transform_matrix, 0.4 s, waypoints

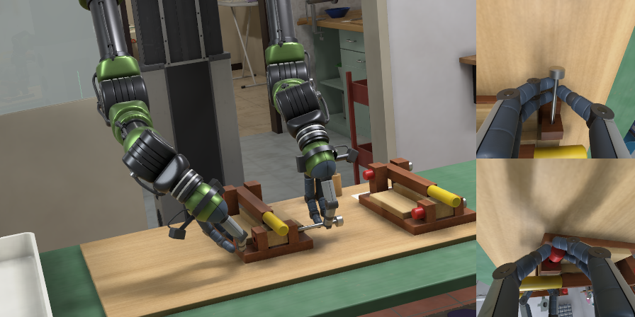R 660 -123 53, -23 48 -85, -93 -37 5, 7, tips 0 -14 145, 12 4 144, -12 17 147. L 656 64 59, 10 -1 -99, 99 -2 10, 2, tips 0 9 145, 12 -11 146, -12 -10 146. Base. Camera 2006 -485 586, -93 27 -26, 30 95 -12
right matrix: 0.289 -0.929 -0.233 0.660 -0.797 -0.368 0.479 -0.123 -0.530 0.048 -0.846 0.053; gripper: 0.007; thumb: 0.000 -0.014 0.145; index: 0.012 0.004 0.144; middle: -0.012 0.017 0.147
left matrix: 0.020 0.995 0.101 0.656 1.000 -0.019 -0.007 0.064 -0.005 0.102 -0.995 0.059; gripper: 0.002; thumb: 0.000 0.009 0.145; index: 0.012 -0.011 0.146; middle: -0.012 -0.010 0.146
base: 0.000 0.000 0.000

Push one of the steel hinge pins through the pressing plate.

right matrix: 0.288 -0.929 -0.233 0.660 -0.797 -0.368 0.479 -0.115 -0.531 0.048 -0.846 0.053; gripper: 0.000; thumb: 0.000 -0.006 0.142; index: 0.012 0.005 0.144; middle: -0.012 0.000 0.140
left matrix: 0.020 0.995 0.101 0.656 1.000 -0.019 -0.007 0.051 -0.005 0.101 -0.995 0.059; gripper: 0.000; thumb: 0.000 0.000 0.141; index: 0.012 -0.001 0.141; middle: -0.012 -0.001 0.141
